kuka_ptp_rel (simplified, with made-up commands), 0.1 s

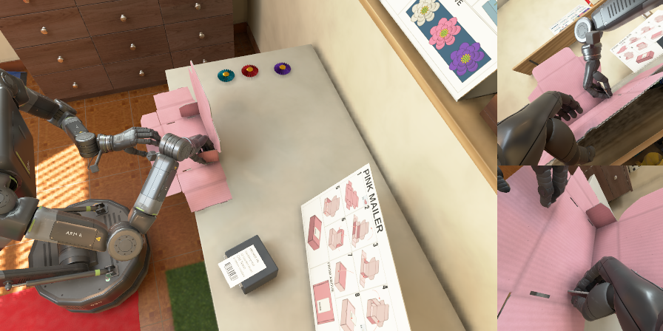R joints 63 23 -42 89 51 -78 -36, 609 -86 817, 33 -22 -92, 33 94 -10, 0, tips 15 36 123, 18 47 123, 4 49 123, -12 50 121, -27 50 109. L joints 23 25 -60 127 -50 -60 65, 451 20 810, 76 -18 -62, -61 14 -78, 61, tips 15 -9 124, 21 -85 125, 4 -84 125, -12 -86 122, -27 -87 109. Torso joints 186. Base. Camera 514 -781 1878, 19 49 -85, 94 -35 1

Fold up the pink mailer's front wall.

L: GRIP(60.9)
